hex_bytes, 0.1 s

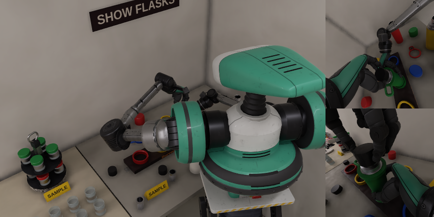R 55 1021 1223, -39 70 -60, -84 0 54, 52, tips 15 12 125, 24 78 125, 6 80 125, -10 43 56, -22 42 51. L 55 900 1221, -1 100 0, -61 -1 -79, 34, tips 15 -21 124, 24 -71 125, 6 -70 125, -10 -40 60, -21 -40 54. Base. Camera 1116, -2 60 80, 100 3 0

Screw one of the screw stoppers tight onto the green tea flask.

8008008008008008009C58008008008008008008008008008008008008008008008028027FB806806A90CCD8008008008008008008008008008008008007FC7F27EF800800800
